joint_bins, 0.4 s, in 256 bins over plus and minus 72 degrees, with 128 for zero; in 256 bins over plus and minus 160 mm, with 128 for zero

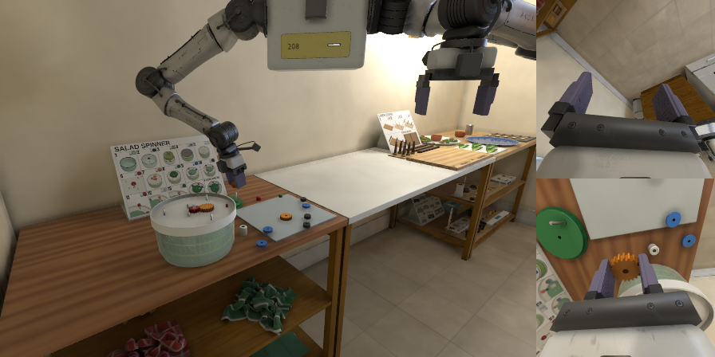R joints 10 62 -76 125 38 -61 109, 149 -250 168, -17 16 -97, 67 74 1, 39. L joints 59 56 -64 119 75 -98 58, 445 270 445, 0 0 -100, 0 100 0, 94. Torso joints 631. Base. Camera 1057 28 498, -93 -17 -32, -18 98 -1

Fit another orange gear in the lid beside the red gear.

145 130 131 121 141 121 94 80 128 128 128 128 128 128 128 255 128 128 128 128
